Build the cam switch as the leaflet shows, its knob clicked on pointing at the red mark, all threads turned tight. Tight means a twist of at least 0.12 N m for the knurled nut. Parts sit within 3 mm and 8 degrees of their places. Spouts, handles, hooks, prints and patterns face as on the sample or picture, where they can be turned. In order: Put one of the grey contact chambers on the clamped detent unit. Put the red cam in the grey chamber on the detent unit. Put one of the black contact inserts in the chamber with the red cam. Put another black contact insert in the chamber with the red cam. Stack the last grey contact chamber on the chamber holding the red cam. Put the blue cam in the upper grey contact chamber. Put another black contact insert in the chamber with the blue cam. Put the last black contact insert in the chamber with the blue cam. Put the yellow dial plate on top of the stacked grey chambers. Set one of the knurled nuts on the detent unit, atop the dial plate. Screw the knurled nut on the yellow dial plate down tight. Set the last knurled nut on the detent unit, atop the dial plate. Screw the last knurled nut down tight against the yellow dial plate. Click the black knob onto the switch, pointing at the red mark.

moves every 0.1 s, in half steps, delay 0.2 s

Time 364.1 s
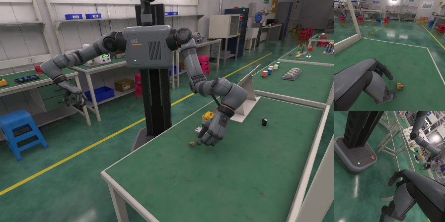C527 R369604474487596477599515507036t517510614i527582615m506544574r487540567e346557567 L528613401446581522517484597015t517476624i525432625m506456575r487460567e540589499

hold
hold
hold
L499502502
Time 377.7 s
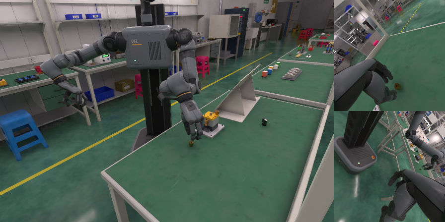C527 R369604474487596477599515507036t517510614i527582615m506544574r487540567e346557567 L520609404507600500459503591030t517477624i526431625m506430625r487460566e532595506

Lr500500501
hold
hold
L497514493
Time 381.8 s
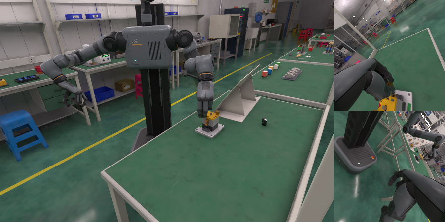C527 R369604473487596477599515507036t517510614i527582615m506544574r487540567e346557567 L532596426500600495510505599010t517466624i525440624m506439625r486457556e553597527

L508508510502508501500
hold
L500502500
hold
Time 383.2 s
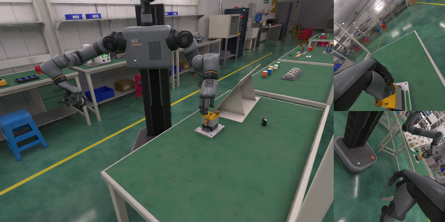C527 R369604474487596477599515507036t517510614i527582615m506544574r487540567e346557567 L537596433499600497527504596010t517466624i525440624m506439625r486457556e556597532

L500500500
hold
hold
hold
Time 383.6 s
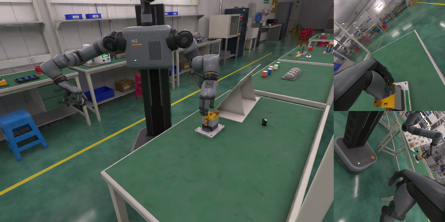C527 R369604474487596477599515507036t517510614i527582615m506544574r487540567e346557567 L537597433499600496526504596010t517466624i525440624m506439625r486457556e556597532

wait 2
L499500502t502490497i500505499m500507497
Lt500497499i500502499m500502499
Lt500501500i500499500m500499500
Lt500501500m500499500
Lt500502500i500498500m500498500
Lt500502500i500498500m500498500
Lt500506500i501494500m500495500r500501502
Lt500508500i501492500m500492499r500501505
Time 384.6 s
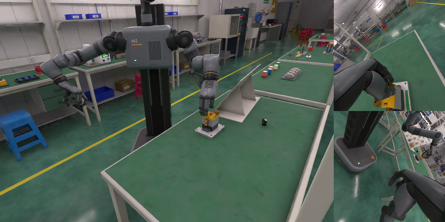C527 R369604474487596477599515507036t517510614i527582615m506544574r487540567e346557567 L537597433499600497526503596014t516468624i525439625m506437625r486457556e556597532

Lm500494499r500501505
Lm500498499r500501505
Lr500501505
Lm500501500r500501504
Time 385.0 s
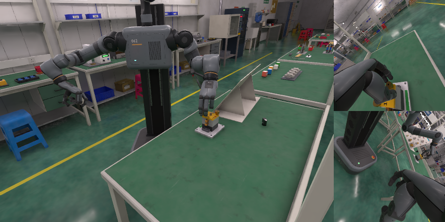C527 R369604474487596477599515507036t517510614i527582615m506544574r487540567e346557567 L536597433499600497527503596029t516476624i526431625m506429624r487458561e556597532

Lr500501504
hold
hold
L516500491504500498500
L529498486507500497500
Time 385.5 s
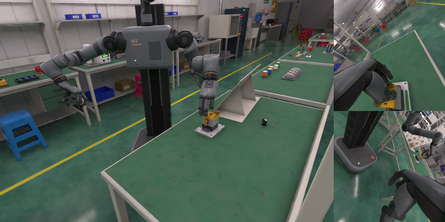C527 R369604474487596477599515507036t517510614i527582615m506544574r487540567e346557567 L536597433499600497527503596030t516476624i526430625m506430624r487460566e556597532

L527498499
L516500518502500501500
L504498522
L491500513
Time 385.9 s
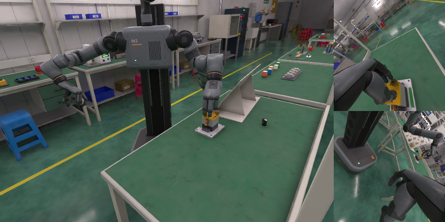C527 R369604473487596477599515507036t517510614i527582615m506544574r487540567e346557567 L541597432500600500527500596030t516476624i526430625m506430624r487460567e557596530

L477502509i500504499
L466500511i499506499
L462500513i499507499
L464500507i499506500
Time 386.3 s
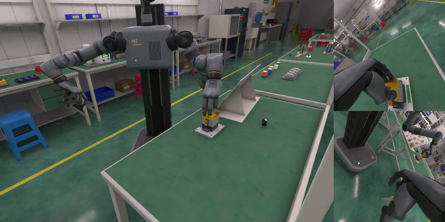C527 R369604473487596477599515507036t517510614i527582615m506544574r487540567e346557567 L540597435500600500526500597032t516476624i526425625m506430624r487460567e557596533

L477500480i500502500m500505499
L494500455i500499500m500506499
L504500462i500498500m500502500
L508500484
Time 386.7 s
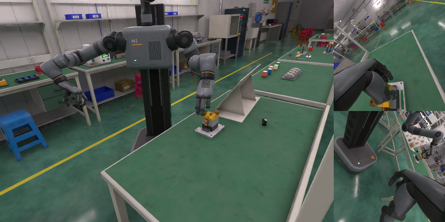C527 R369604474487596477599515507036t517510614i527582615m506544574r487540567e346557567 L533597434500600500526500596029t516476624i525432625m506429625r487460567e555597531

L515498496m500499500
L521500497t499497499
L523502491
L523502491t498495499
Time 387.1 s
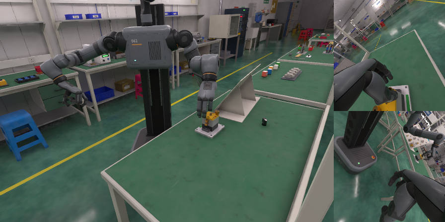C527 R369604474487596477599515507036t517510614i527582615m506544574r487540567e346557567 L535597429500600500527500596032t518479624i526431624m506431625r487460567e556596527

L526500515t498493499
L526498540t499493499
L511498537t500498500
L495500518t501501500
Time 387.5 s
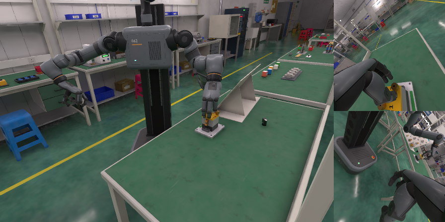C527 R369604473487596477599515507036t517510614i527582615m506544574r487540567e346557567 L540597430500600500526500596030t516477623i526431624m506430624r487460567e557595528

L479502510
L466500511i499506499
L462500513i499507499
L466500508
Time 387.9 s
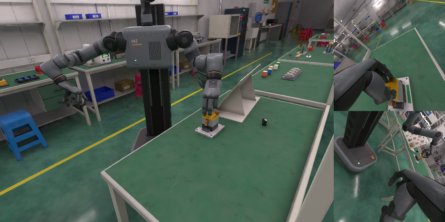C527 R369604473487596477599515507036t517510614i527582615m506544574r487540567e346557567 L541597434500600499526501597031t516475623i526425625m506430624r487460567e557596533

L477500480i500501500m500505499
L493500454i500499501m500506499
L504500462m500502500
L508500484i500499500
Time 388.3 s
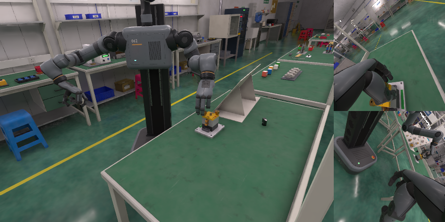C527 R369604474487596477599515507036t517510614i527582615m506544574r487540567e346557567 L533597434500600500526500596029t517476623i525432624m506429625r487460567e556597531

L515500496t499500500m500499500
L521500497
L526500491t497498500
L524502490t497495500
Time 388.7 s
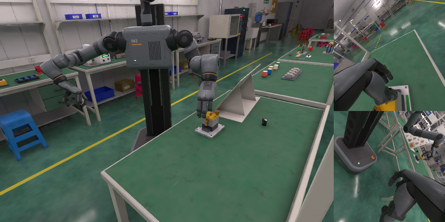C527 R369604474487596477599515507036t517510614i527582615m506544574r487540567e346557567 L534597429500600500527500596031t519478623i526431625m506431625r487460567e556596527

L526500515
L527500542t499493500
L513500538t500498500
L495498518t501501500
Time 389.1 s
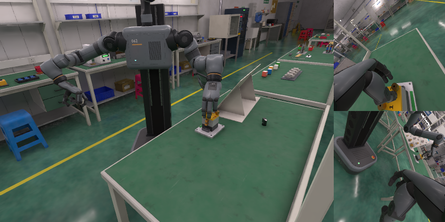C527 R369604473487596477599515507036t517510614i527582615m506544574r487540567e346557567 L540597430500600500526500596030t516477624i526431625m506430625r487460567e558595528

L477500509
L466502511i499506499
L464500514i499507499e484508502
L466498508i499506499
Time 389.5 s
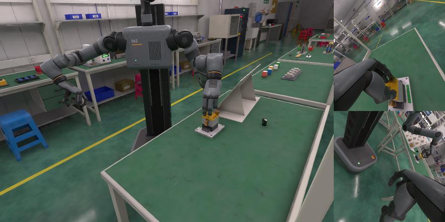C527 R369604473487596477599515507036t517510614i527582615m506544574r487540567e346557567 L541597434500600499526501597031t516475624i526425625m506430625r487460567e558596533

L476500479i500502500m500506499
L493500454i500499501m500507499
L504500462m500502500
L508500484i500498500
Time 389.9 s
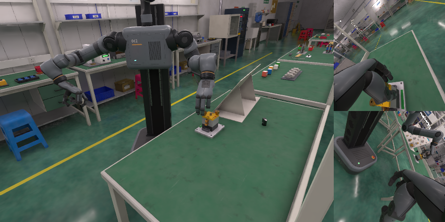C527 R369604474487596477599515507036t517510614i527582615m506544574r487540567e346557567 L533597434500600500526500596029t517476624i525433624m506429625r487460567e555597531

L515500496m500499500
L521500497
Lt498497499
Lt497495499
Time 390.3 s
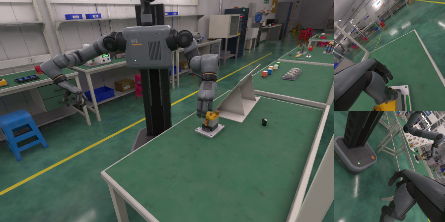C527 R369604474487596477599515507036t517510614i527582615m506544574r487540567e346557567 L534597429500600500527500596031t518478624i526431625m506431625r487460567e556596527

hold
L501500498t498493499
hold
Lt499492499
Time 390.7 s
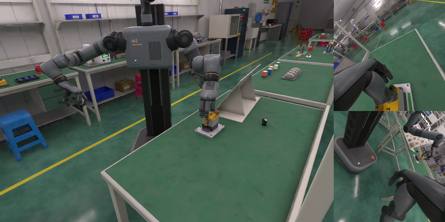C527 R369604474487596477599515507036t517510614i527582615m506544574r487540567e346557567 L537597429500600500526500596033t517480624i526430625m506430625r487460567e556596527

Lt500492499
Lt500491499
Lt501491498
L504500493t501491498
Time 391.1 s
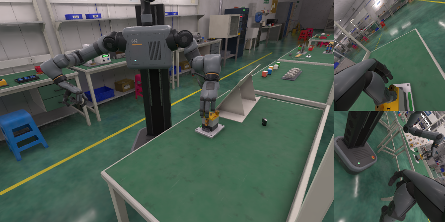C527 R369604474487596477599515507036t517510614i527582615m506544574r487540567e346557567 L537597429500600500526500596032t515479624i526430625m506430625r487460567e556596527

L512500489t501490498
L520500506
L525500534t502491499
L516498540
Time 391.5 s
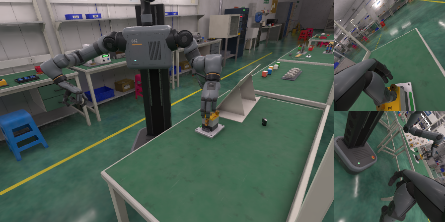C527 R369604474487596477599515507036t517510614i527582615m506544574r487540567e346557567 L538597428500600500526500596031t515478623i526430625m506430625r487460567e557595527

L500498524t501504501
L483500510t500506501
L470500509t500506501i499506499
L463500511t500504501i499507499
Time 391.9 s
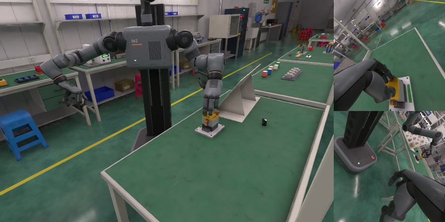C527 R369604474487596477599515507036t517510614i527582615m506544574r487540567e346557567 L541597434500600499526501596025t517470622i526425625m506430625r487460567e558596533

L463500511i499506499
L473500489t500501500
L489500459i500499500m500506498
L500500457m500503499
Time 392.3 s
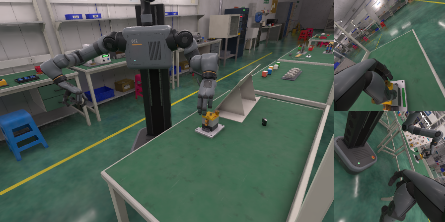C527 R369604473487596477599515507036t517510614i527582615m506544574r487540567e346557567 L534597436500600500526500596031t517476624i525431624m506426626r487460567e556597533

L507502478m500501500
L513500495m500499500
L520500499
L524502492t497498500m500499500
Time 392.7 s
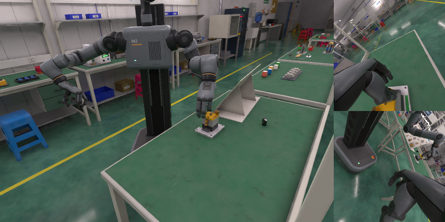C527 R369604473487596477599515507036t517510614i527582615m506544574r487540567e346557567 L534597429500600500527500596030t518478624i526431624m506431624r487460567e556596527

L523502487
L524500507t497494499
L529498536t499493499
L518498541t500497499
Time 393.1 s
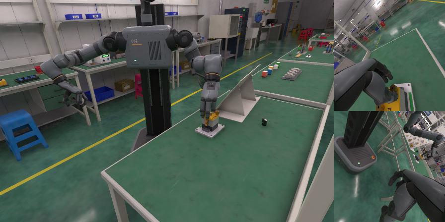C527 R369604474487596477599515507036t517510614i527582615m506544574r487540567e346557567 L538597428500600500526500596034t517481624i526431624m506430624r487460567e557595527

L500500524t501500500
L483502510
L469502510
L462500513i499507499
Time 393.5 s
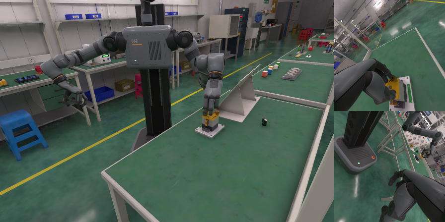C527 R369604474487596477599515507036t517510614i527582615m506544574r487540567e346557567 L542597434500600499526501597031t516475623i526426625m506430624r487460567e558596533

L463498511t500501500i499507499
L473500489i500503500m500505499
L490500457i500499500m500507498
L501500455m500503499
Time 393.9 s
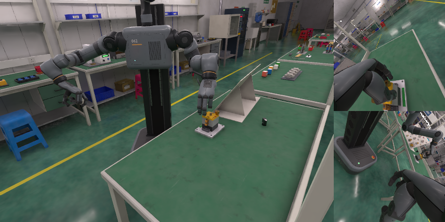C527 R369604473487596477599515507036t517510614i527582615m506544574r487540567e346557567 L535597436500600500526500596031t517476623i525431624m506425626r487460567e557597533

L506502477
L512500496m500499500
L520500499t499497500m500499501
L524502492
